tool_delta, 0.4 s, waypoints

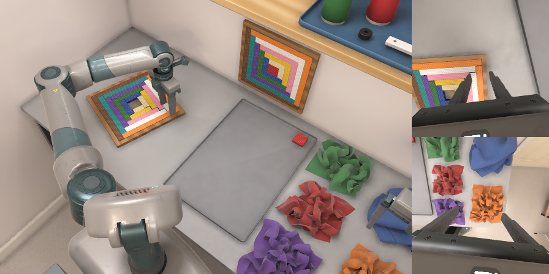R 451 891 330, 0 100 0, 72 0 -70, 128. L -153 1106 943, 0 100 0, 61 0 -79, 53. Camera 1172, -1 81 59, 100 1 0

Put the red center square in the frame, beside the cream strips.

R500500500500500500500 L603631499500500491500
